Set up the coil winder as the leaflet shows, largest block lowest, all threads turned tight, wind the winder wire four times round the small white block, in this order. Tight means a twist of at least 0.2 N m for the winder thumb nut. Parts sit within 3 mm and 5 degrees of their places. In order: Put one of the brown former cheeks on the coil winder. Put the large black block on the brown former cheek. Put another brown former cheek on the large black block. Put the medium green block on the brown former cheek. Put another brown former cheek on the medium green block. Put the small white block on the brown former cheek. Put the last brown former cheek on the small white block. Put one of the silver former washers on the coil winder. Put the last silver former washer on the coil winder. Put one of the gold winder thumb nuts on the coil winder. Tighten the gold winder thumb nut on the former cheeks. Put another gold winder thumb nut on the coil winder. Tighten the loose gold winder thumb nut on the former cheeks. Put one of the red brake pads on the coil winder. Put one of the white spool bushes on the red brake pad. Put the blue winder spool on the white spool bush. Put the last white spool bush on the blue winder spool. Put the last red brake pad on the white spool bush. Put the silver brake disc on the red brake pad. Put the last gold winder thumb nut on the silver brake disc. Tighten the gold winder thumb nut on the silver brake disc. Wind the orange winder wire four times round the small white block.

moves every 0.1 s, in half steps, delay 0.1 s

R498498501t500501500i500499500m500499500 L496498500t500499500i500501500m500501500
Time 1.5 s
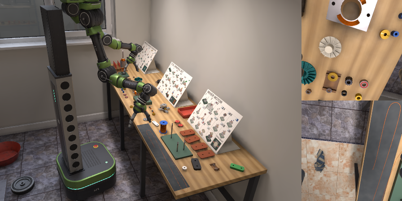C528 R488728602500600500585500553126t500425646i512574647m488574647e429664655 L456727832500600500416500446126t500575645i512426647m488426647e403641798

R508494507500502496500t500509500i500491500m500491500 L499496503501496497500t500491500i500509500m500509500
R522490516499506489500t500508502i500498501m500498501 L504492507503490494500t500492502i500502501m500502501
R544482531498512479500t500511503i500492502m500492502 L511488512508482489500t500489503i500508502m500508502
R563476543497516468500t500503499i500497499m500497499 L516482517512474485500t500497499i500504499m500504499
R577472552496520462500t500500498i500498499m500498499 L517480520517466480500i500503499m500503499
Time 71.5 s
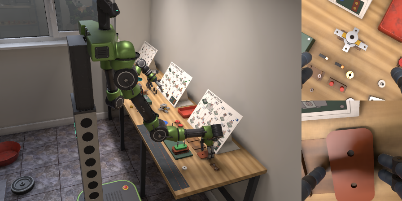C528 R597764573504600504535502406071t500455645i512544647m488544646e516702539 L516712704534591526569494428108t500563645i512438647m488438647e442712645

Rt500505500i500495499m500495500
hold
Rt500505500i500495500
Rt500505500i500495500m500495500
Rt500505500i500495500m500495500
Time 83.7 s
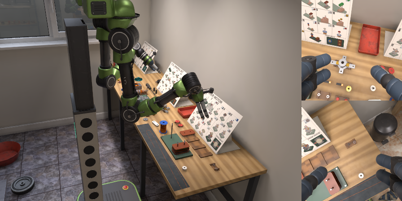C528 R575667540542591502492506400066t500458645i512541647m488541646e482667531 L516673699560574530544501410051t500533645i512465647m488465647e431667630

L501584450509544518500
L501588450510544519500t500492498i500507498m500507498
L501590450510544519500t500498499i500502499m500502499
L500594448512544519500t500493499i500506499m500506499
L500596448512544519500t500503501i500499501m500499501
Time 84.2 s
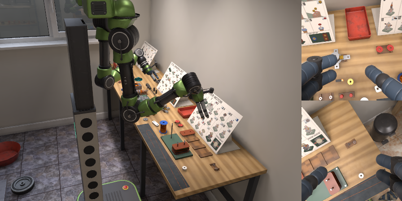C528 R575667540542591502492506400066t500458645i512541647m488541646e482667531 L516690689559579518514512402037t500526644i512473646m488473646e429667629

L499600446515544519500
L499602446515544519500
L501604445516544518500
L501604445516542517500
L502606447517542516500
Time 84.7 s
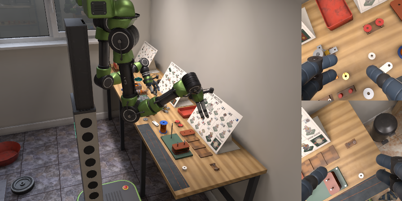C528 R575667540542591502492506400066t500458645i512541647m488541646e482667531 L516710679552585509481522404040t500529645i512472647m488472647e428667630

L500606448517542516500
L500606448519544515500
L498606449519542515500
L500600453516542518500
L500592457515538524500
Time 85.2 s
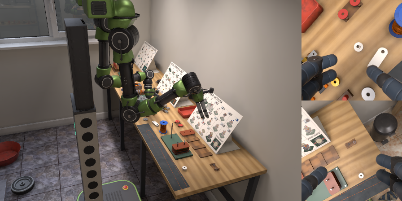C528 R575667540542591502492506400066t500458645i512541647m488541646e482667531 L516732669545589505452529417040t500529645i512472647m488472647e428667632

L504582464510536531500
L504572469507532535500
L503562476503528539500
L502554478501526540500
L502546483501524540500
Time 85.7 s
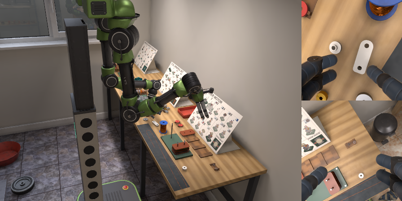C528 R575667540542591502492506400066t500458645i512541647m488541646e482667531 L516749662527596503428522434040t500529645i512472647m488472647e438667638

L502538487499522537500
L503528492498516530500
L502518495499512523500
L502510495498506514500
L500504496
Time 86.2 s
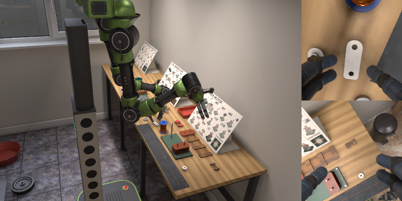C528 R576667540542591502492506400066t500458645i512541647m488541646e481667531 L516757660503600500416503445040t500529645i512472647m488472647e455665643

hold
hold
hold
L499516498
L499532498
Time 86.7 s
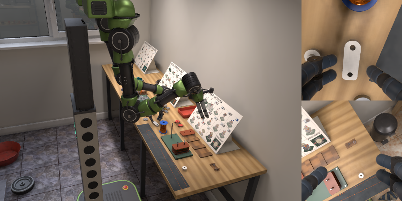C528 R575667540542591502492506400066t500458645i512541647m488541646e481667531 L516757660500600500416500446040t500529645i512472647m488472647e457665643

L499542498
L499542498
L499528498
hold
hold
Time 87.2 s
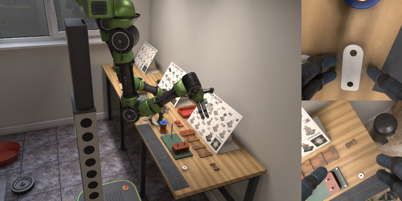C528 R575667540542591502492506400066t500458645i512541647m488541646e481667531 L516764660500600499416500446040t500529645i512472647m488472647e461664645

L498502496t500496500i500504500m500504500
Li500505500m500505500
Lt500495500i500505500m500505500
Lt500496500i500505500m500505500
Lt500496500i500505500m500505500
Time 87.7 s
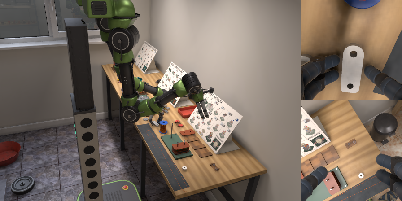C528 R575667540542591502492506400066t500458645i512541647m488541646e481667531 L516764660500600500416500446032t500525645i512476647m488476647e462663645

Lt500496500i500505500m500505500
Lt500496500i500505500m500505500
Lt500501500i500505500m500505500
Lt500498499i500502499m500502499
Lt500491497i500506498m500506498
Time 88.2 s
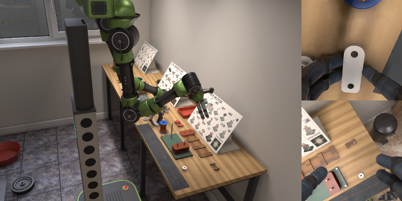C528 R575667540542591502492506400066t500458645i512541647m488541646e481667531 L516764660500600500416500446024t500522646i512482647m488481647e461663645

Lt500485495i500509497m500509497
Lt500484494i500510496m500510496
Li500511496m500511496
Lt500486495i500512496
hold
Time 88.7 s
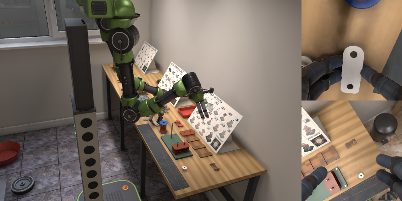C528 R575667540542591502492506400066t500458645i512541647m488541646e481667531 L516764660500600500416500446021t500519644i512482647m488482646e461663645

hold
L499482498501500497500
L500460496502498495500
L499438494505494484500
L502420487506488472500
L506404472505480466500
L513390457502472465500
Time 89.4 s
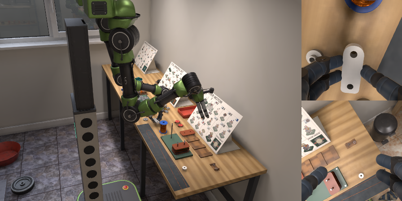C528 R576667540542591502492506400066t500458645i512541647m488541646e481667531 L517756660507600501417507444021t500519644i512482647m488482646e452666642

L524390438496466471500
L534400423491462473500
L545416409485460481500
L549432400481458485500
L552448392477456491500
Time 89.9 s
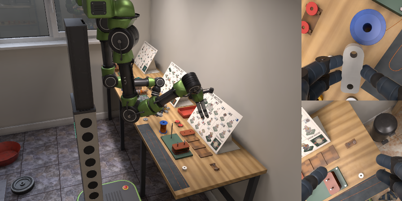C528 R575667540542591502492506400066t500458645i512541647m488541646e482667531 L522736648527596503435520427021t500519644i512482647m488482646e436667637

L554460388477456494500
L557472384477456499500
L558482382479456502500
L557490380479456507500
L558496379480454508500
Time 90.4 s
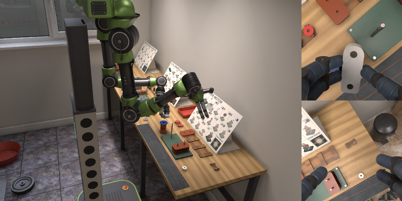C528 R575667540542591502492506400066t500458645i512541647m488541646e481667531 L533727626529596498461510409021t500519644i512482647m488482646e438667637

L558504382481454510500
L559510383483454511500
L557516384487454514500
L555522385490456516500
L553526391493456517500
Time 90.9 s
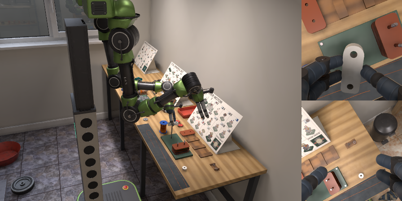C528 R575667540542591502492506400066t500458645i512541647m488541646e481667531 L544728603523597496491498400021t500519644i512482647m488482646e449666634

L550532397496456518500
L546536408500456521500
L540540420503458523500
L531538439505464522500
L519536458507472521500
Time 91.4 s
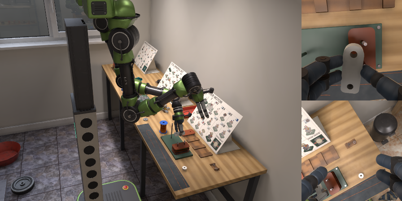C528 R575667540542591502492506400066t500458645i512541647m488541646e481667531 L553734584509600499522497403021t500519644i512482647m488482646e465662626

L510534477506482515500
L505532488505490509500
L502524495
hold
hold
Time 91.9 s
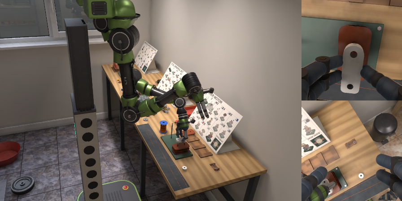C528 R575667540542591502492506400066t500458645i512541647m488541646e481667531 L556740579499600503535504406021t500519644i512482647m488482646e475657621

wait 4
L501504497
hold
hold
hold
L501506497
L499510498
L499514498t500487496i500513495m500512496
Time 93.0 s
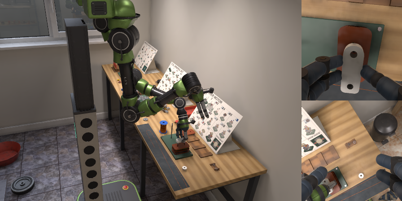C528 R575667540542591502492506400066t500458645i512541647m488541646e481667531 L556741579499600503535504406021t500519644i512482647m488482646e475657621

L499516498
L501514497
hold
hold
hold
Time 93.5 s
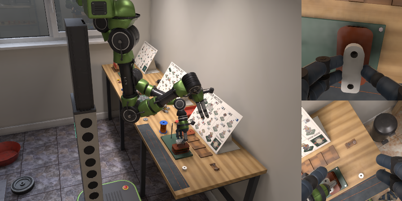C528 R575667540542591502492506400066t500458645i512541647m488541646e481667531 L556743579499600503535504406021t500520645i512482646m488482646e476657620

hold
L499520498
L499538498t500490497i500509497m500509497
L499546498t500497499i500503499m500503499
L501540497t500501500i500499500m500499500
Lt500502500i500498500m500498500
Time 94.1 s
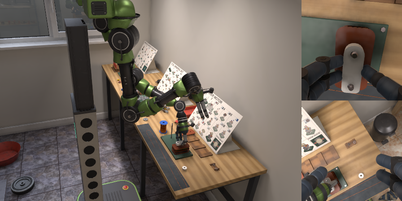C528 R575667540542591502492506400066t500458645i512541647m488541646e481667531 L556748579499600503535504406022t500521645i512482646m488482646e478655620

Lt500503500i500497500m500496500
Lt500504500i500496500m500495500
Lt500505500i500495500m500495500
Lt500506500
Lt500505501i500497500
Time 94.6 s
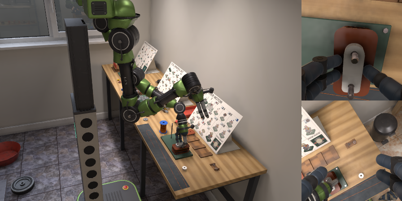C528 R575667540542591502492506400066t500458645i512541647m488541646e481667531 L556750579499600503535504406031t500524645i512477646m488477647e480654619

Lt500504501
Lt500503501
hold
hold
L500482496
L503460501t500507500i500495500m500494500
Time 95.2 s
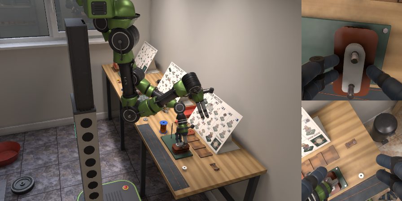C528 R575667540542591502492506400066t500458645i512541647m488541646e481667531 L556750579499600503535503406037t500529645i512475647m488475647e480655619

L511436526498500501500t500514500i500486500m500486500
L521428557t500515500i500482500m500482500
L531432590496498502500
L537442614496500502500t500505500
L544450626495500503500
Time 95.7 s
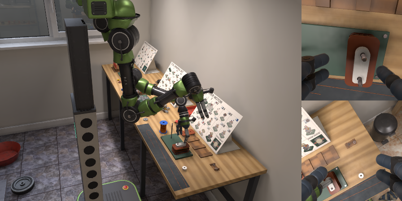C528 R575667540542591502492506400066t500458645i512541647m488541646e481667531 L558739586499600502535503406068t500544646i512459647m488459647e475658624

L545456632
L546460631497500504500
L546464631497500504500
L545470628496500502500
L540478619496500502500
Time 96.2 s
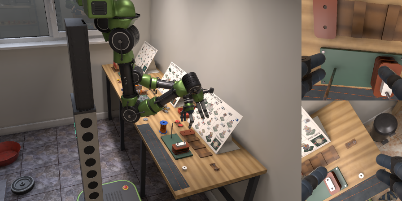C528 R575667540542591502492506400066t500458645i512541647m488541646e481667531 L568729613497600499535500406072t500545646i512456647m488457647e480656633

L533488598496500502500
L524498571
L512504541
hold
hold
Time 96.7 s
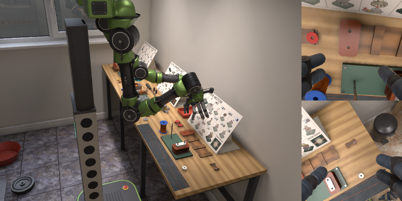C528 R575667540542591502492506400066t500458645i512541647m488541646e481667531 L574727632496600496535498406072t500545646i512456647m488456647e487652641

hold
hold
hold
hold
hold
hold
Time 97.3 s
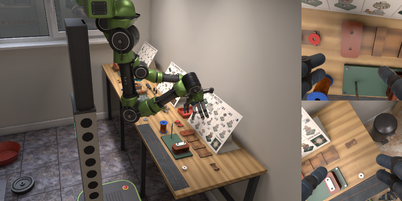C528 R575667540542591502492506400066t500458645i512541647m488541646e481667531 L574727633496600496535498406072t500545646i512456647m488456647e488652641

L499500498
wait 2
R498506496 L499504498
R499516498e495514503 L499514498e497516508
R498532496e495530503 L501530497e497532508
R500550496e495546503 L500548496e497548508
R500564496e488554504 L501564497e500552509
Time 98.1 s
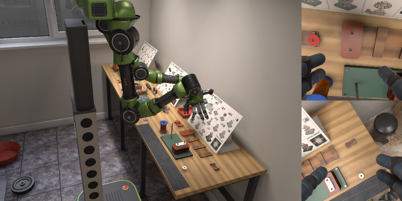C528 R575670540542591502492506400066t500458645i512541647m488541646e481669531 L574730633496600496535498406072t500545646i512456647m488456647e488653641

R501568497e488556504 L499566498e500554509
R501564497e491556505 L499564498e498556510
R498558496e493556504 L499558498e496558509
R498558496e495556503 L498558496e496558509
R498556496e495556503 L498556496e496558509
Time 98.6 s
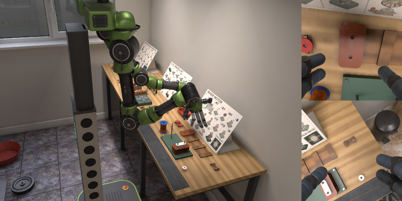C528 R575683540542591502492506400066t500458645i512541647m488541646e480680531 L574742633496600496535498406072t500545646i512456647m488456647e488664641

R500556496e495556503 L498554496e496558509
R500556496e496556502 L499554498e497556508
R500556496e496556502 L499554498e497556508
R500550496e499554503 L499550498e496558509
R499538498e505552502 L501538497e493556508
